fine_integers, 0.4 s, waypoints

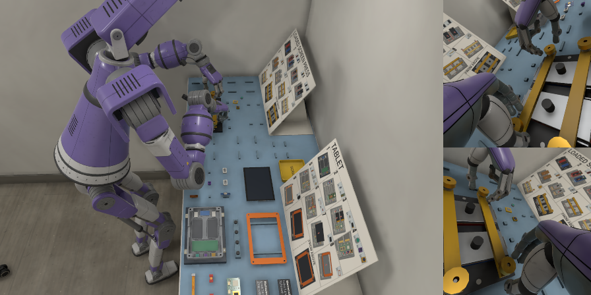R 400 -13 57, 0 0 -100, 96 29 0, 34, tips 15 21 124, 23 70 124, 6 70 125, -10 40 66. L 476 161 58, 0 0 -100, -37 93 0, 35, tips 15 -20 124, 24 -70 125, 7 -71 125, -10 -40 66. Base. Camera -151 -986 1112, 34 58 -74, 86 -51 0
39961,-1311,5747,18712,25225,-69,3428,1458,2075,12429,2252,6958,12448,610,7048,12455,-1022,4034,6610,47638,16142,5774,5857,-30852,-23,3503,1482,-2021,12430,2368,-6982,12479,682,-7067,12463,-1028,-4045,6607,0,0,0

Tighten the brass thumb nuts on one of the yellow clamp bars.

39510,-361,5741,18718,25212,-67,3709,1463,2082,12429,2355,7232,12506,646,7341,12546,-1024,4033,6619,48640,16667,5759,5854,-30856,-9,3756,1491,-2062,12430,2365,-7247,12525,675,-7294,12519,-992,-4015,6570,36,9,3
